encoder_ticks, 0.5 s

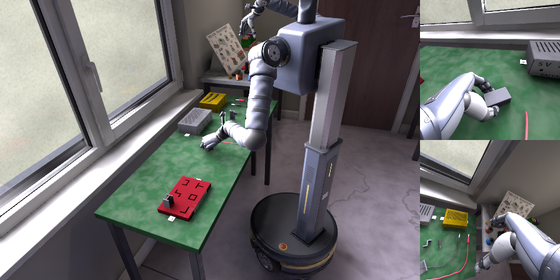R joints 91 42 -65 108 -115 97 -122, 556 -166 500, 0 0 -100, 100 0 0, 96, tips 15 -12 123, 21 106 124, 4 106 125, -13 107 122, -28 104 102. L joints -27 32 -16 108 -26 -50 118, 377 320 22, 43 -25 -87, -49 -87 1, 29, tips 15 -23 124, 24 -67 125, 6 -67 125, -10 -41 66, -21 -39 59. Torso joints 847. Base. Camera -670 1060 892, 68 -49 -55, -62 -78 -8
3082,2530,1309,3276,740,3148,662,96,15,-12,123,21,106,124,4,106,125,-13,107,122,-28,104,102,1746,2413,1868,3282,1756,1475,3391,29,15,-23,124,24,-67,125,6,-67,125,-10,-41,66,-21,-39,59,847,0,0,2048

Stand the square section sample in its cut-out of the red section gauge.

3082,2531,1309,3277,740,3148,663,96,15,-12,123,21,106,124,4,106,125,-13,107,122,-28,104,102,1740,2427,1873,3312,1776,1453,3374,13,16,-40,121,23,-59,123,6,-60,122,-10,-41,60,-20,-39,54,847,0,0,2048
